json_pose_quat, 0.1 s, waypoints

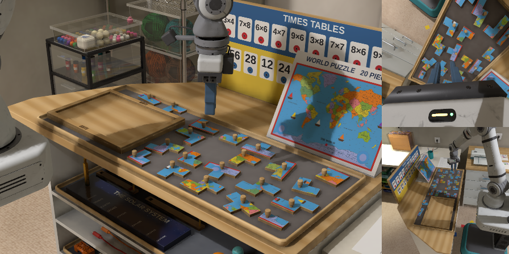R 432 -300 190, -1 0 -100, 77 64 -1, 22. Base. Camera -355 -1034 667, 63 64 -44, 71 -71 0
{"arm": {"position": [0.432, -0.300, 0.190], "rotation": [0.005, -0.426, -0.905, 0.003], "gripper": 0.022}, "base": [0.000, 0.000, 0.000]}

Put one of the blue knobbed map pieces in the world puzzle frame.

{"arm": {"position": [0.475, -0.289, 0.165], "rotation": [0.002, -0.520, -0.854, 0.004]}}
